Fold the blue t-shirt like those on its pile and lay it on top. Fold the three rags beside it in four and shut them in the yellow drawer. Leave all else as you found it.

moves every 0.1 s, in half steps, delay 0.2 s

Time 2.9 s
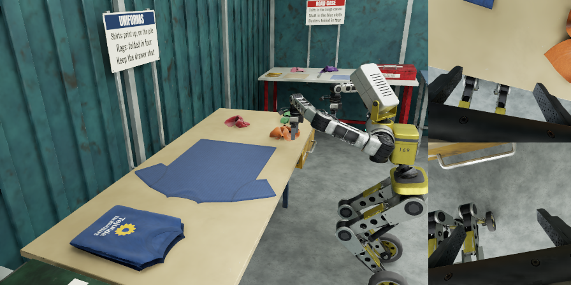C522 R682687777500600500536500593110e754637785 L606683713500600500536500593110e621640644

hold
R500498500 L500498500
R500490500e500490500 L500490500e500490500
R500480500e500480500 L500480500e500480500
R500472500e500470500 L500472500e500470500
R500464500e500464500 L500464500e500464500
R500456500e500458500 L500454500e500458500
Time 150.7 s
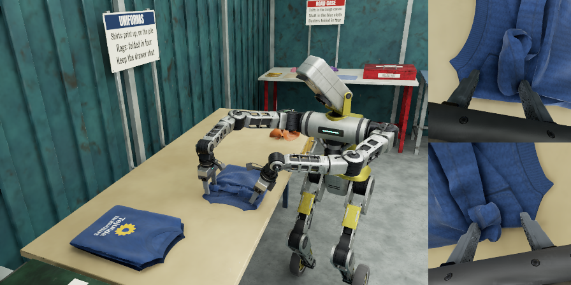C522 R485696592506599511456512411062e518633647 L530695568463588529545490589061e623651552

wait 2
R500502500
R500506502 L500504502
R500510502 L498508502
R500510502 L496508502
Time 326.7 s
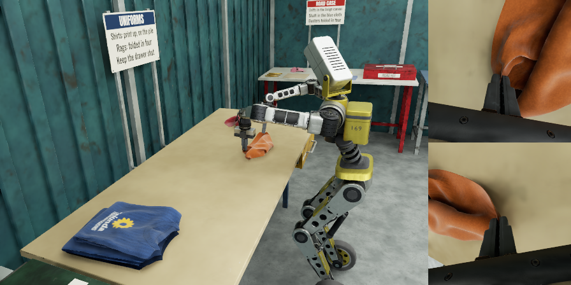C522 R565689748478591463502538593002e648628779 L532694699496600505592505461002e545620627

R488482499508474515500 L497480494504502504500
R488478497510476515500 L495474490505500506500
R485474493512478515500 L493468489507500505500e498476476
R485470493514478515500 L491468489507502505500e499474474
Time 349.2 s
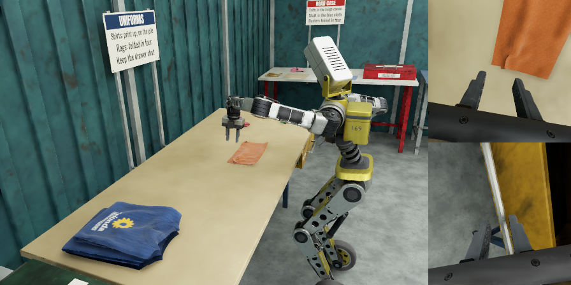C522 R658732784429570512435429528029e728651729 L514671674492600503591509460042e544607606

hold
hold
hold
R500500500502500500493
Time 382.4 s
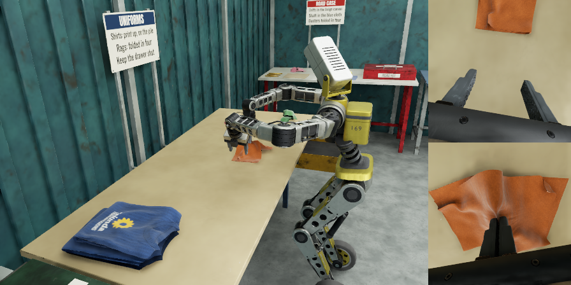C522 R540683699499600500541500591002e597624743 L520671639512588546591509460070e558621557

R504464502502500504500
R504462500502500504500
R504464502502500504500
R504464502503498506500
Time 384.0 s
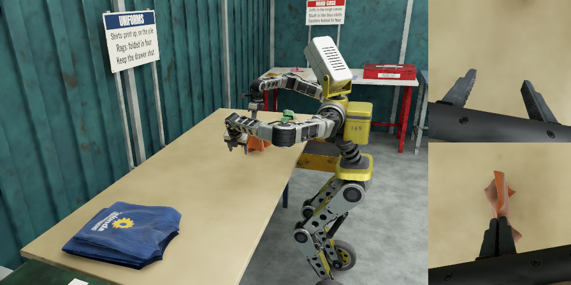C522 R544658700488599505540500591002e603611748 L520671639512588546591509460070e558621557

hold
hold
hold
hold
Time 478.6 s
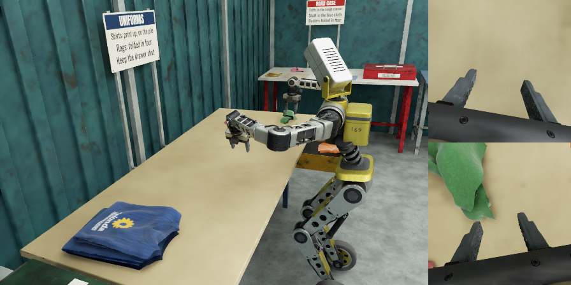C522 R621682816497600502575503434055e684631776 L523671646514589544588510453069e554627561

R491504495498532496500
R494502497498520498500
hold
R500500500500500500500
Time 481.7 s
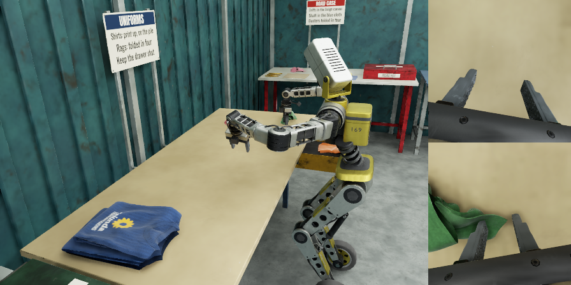C522 R613700815500600507506507400039e677636778 L523671646514589544588510453069e554627561

R500510500
R500508500
R500510500
hold
hold
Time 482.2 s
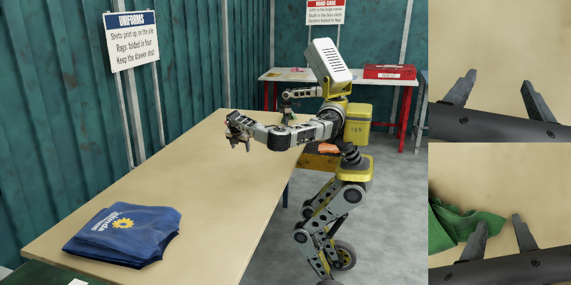C522 R613701816500600507506507400039e676636778 L523671646514588544588510453069e554626561

R500508500
R500508500500500500497
hold
R500508504500500500497
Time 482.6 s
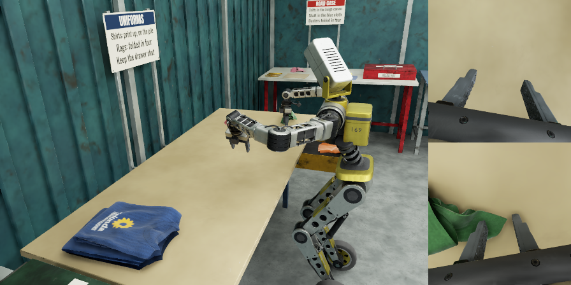C522 R613701815500600507506507400036e676636778 L523671646514588544588510453069e554627561

hold
R499508506502500500496
R499508508
R501508506502500500497
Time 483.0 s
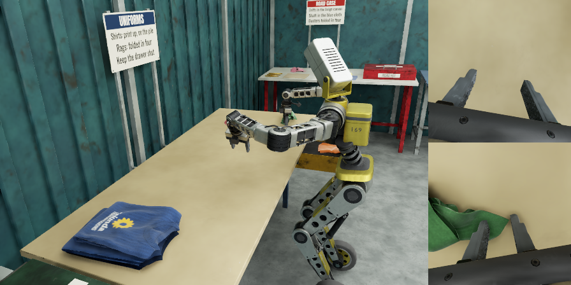C522 R613701816500600507506507400030e676636778 L523671646514588544588510453069e554627561

R501508508
R501508508500500500496
hold
R501508506500500498497
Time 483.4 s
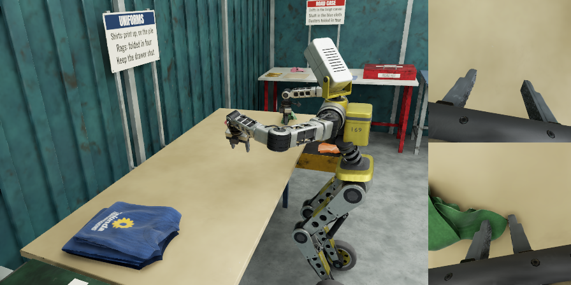C522 R613701817500600507506507400023e676636778 L523671646514588544588510453069e554627561

R501508506
R501508506500500500497
R501508506
R502508504500500500497
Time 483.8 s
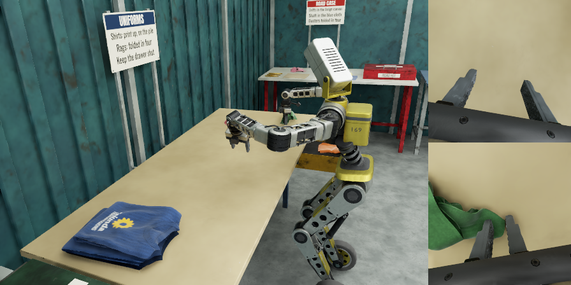C522 R613701818500600507506507400017e675636778 L523671646514588544588510453069e554627561

R500508504
R502508504498500498497
R503508506
R500510504498500500497
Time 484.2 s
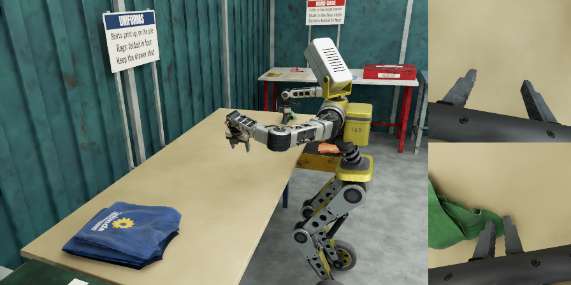C522 R613701818500600508506508400011e675637778 L523671646514588544588510453069e554627561

R500510504500500500500
R500508502500500500495
R501508506
R501508506
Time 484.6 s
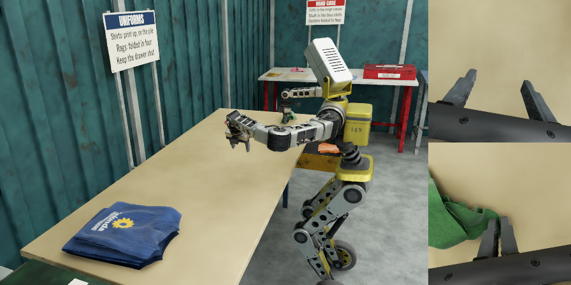C522 R613701819500600508506508400002e675637778 L523671646514588544588510453069e554627561

R500510504
hold
hold
R497498492494500499500
R492486483490498497500
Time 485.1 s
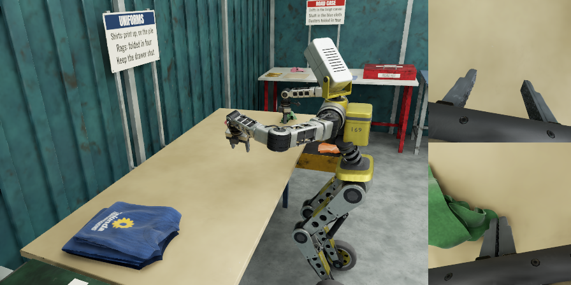C522 R613701820499600508506508400002e674637778 L523671646514588544588510453069e554627561

R488476477488498499500
R485472473490498499500
R477482466494492499500
R468490457498488500500
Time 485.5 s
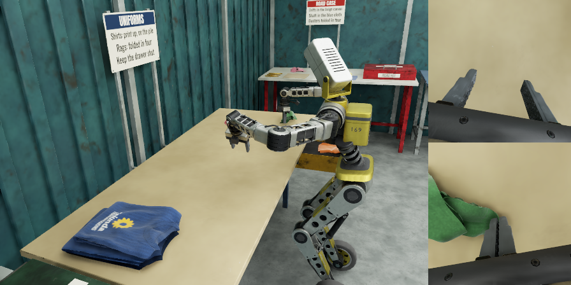C522 R611697816500600501507501400002e672637779 L523671646514589544588510453069e554627561

R463494453500486500500
R463494453498486500500
R463494453498486500500
R463494453500486500500
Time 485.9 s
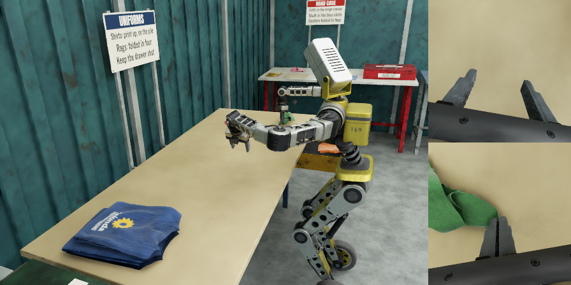C522 R604695807501600500516500401002e669637779 L523671646514589544588510453069e554627561

R465494453500486500500
R463496451498486500500
R459498452498484500500
R455500450500482500500
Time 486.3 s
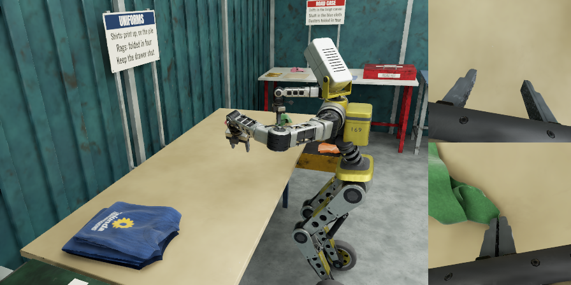C522 R596694797501600499526499403002e665639779 L523671646514589544588510453069e554627561

R455500450500482500500e464500500
R453500450500480500500e460502498
R453500450500480502500
R453500450500482500500
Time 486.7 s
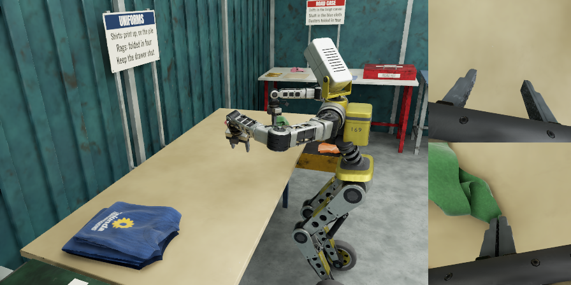C522 R587694786501600499538499407002e657640779 L523671646514589544588510453069e554627561

R453500450500482500500
R453500448500482500500
R455500450498482500500
R455500450498482502500
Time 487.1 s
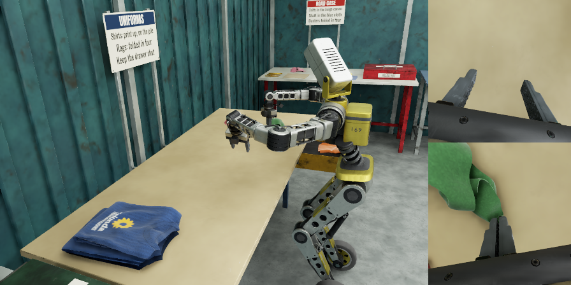C522 R576694776501600500551499414002e646642778 L523671646514589544588510453069e554627561

R457500452500482502500
R459500452500482500500
R463500453500484500500e454498484
R463500453500484500500e458496484
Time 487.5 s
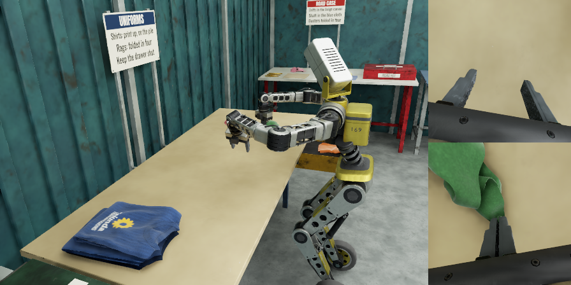C522 R567693765500600499562499421002e636643775 L523671646514589544588510453069e554627561

R463500453500484500500
R463500453500484500500
R463500455500486500500
R463500453500484500500
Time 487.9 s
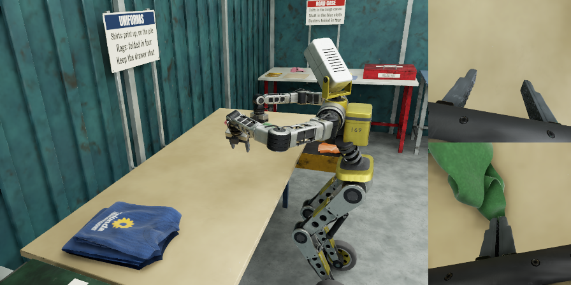C522 R559694755501600499571499429002e627643771 L523671646514589544588510453069e554627561

R463500453500484502500
R463500453500484502500
R463500453500484500500
R465500455500486500500
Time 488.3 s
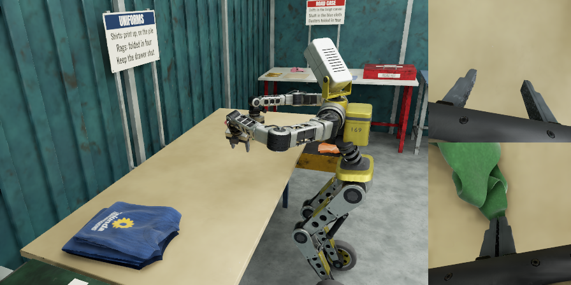C522 R550693745501600500578499438002e618644765 L523671646514589544588510453069e554627561

R479500472
R493500491
hold
hold
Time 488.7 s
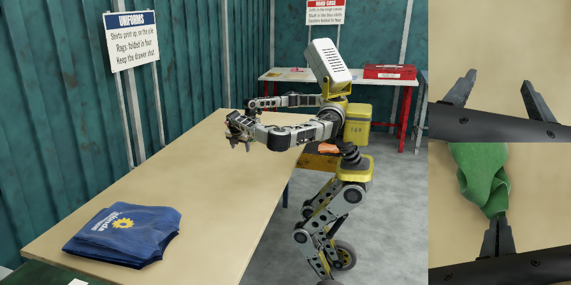C522 R545693737501600500583499444002e613644760 L523671646514589544588510453069e554627561

R500500500500498500500
hold
R495500492500496500500 L500500498
R485498473500490500500 L497498492
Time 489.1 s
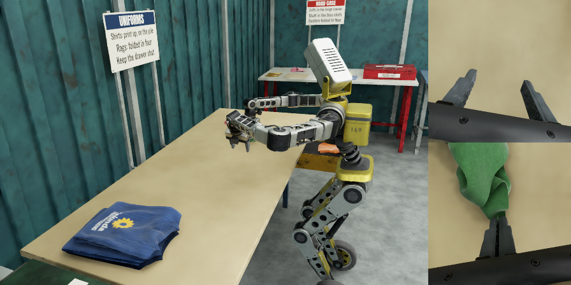C522 R545693737501600500583499444002e613644761 L523671646514589544588510453069e554627561

R478498458500484500500e476494476 L495496488
R477498452500482500500e471490473 L495494488
R477496454500482500500 L495494490502500498500
R477498452500482500500 L495496490
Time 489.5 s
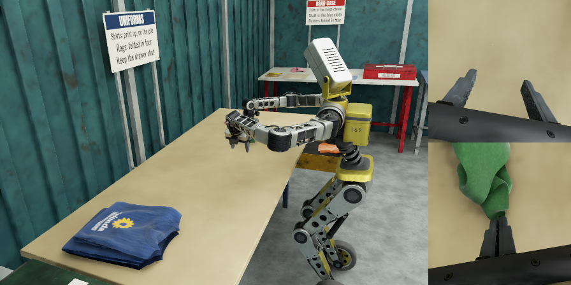C522 R541693730501600500588499453002e608643756 L522670644514589544588509453069e555627560

R475498452500482502500 L495496488
R475498454500482502500 L497496488
R481496454500480502500 L497496490
R493498452500476500500
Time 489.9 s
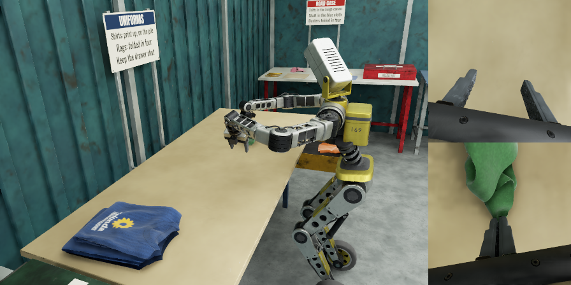C522 R536693720500600500594500465002e601642749 L521669642515588545588509453069e556627559

R501500452500474500500
R505500451498472500500
R505500451498472500500
R505500451500474500500
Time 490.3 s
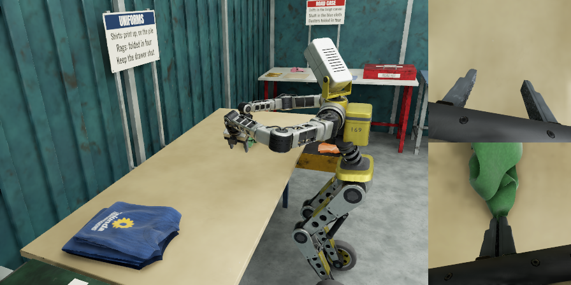C522 R535692709500600500599500483002e598642744 L521669641515588545588509453069e556627559

R505500449500474500500
R503500451500474500500
R512500455500472500500e490496483
R528500459500470500500e498494498
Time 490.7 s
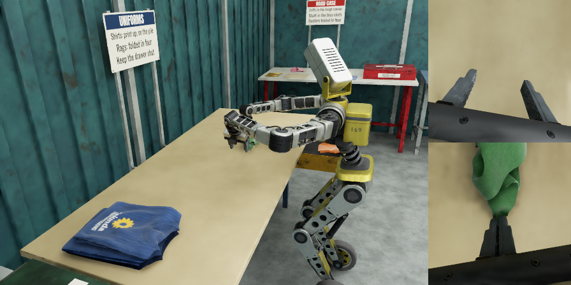C522 R536692699500600500600500503002e596643739 L521669641515588545588509453069e556627559

R539500464500470500500
R543500466500470500500
R545500465500468498500
R545500465500468498500
